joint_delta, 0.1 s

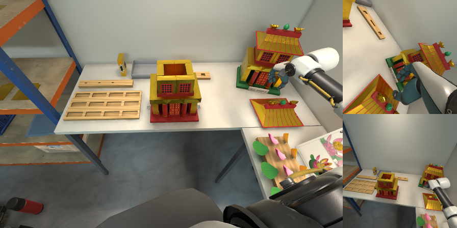R joints 1 75 80 63 -48 -1, 432 -688 192, -3 -22 -98, 99 -14 0, 34, tips 15 23 124, 24 71 125, 6 71 125, -10 40 66, -22 39 60. Torso joints 339. Base. Camera 81 -34 692, 56 -23 -79, -36 -93 1

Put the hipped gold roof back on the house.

R475483442472538538499t500500500i500500500m500500500r500500500l500500500 B500500500
